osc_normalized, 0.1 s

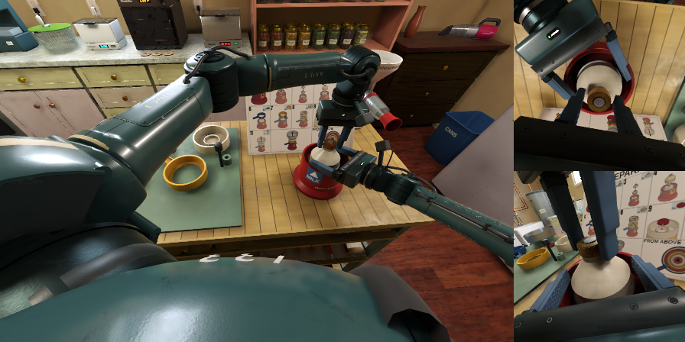R 575 77 123, 32 93 -17, 95 -32 0, 99. L 576 78 170, 0 0 -100, -45 89 0, 46. Base. Head 31 48. Camera 97 40 530, 58 34 -74, 51 -86 0

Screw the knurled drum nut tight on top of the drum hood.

[0.001, -0.005, 0.026, 0.000, 0.000, 0.000, -0.80, 0.002, 0.001, 0.034, 0.000, 0.000, 0.000, 0.17, 0.000, 0.000, 0.000, 0.000, 0.000]
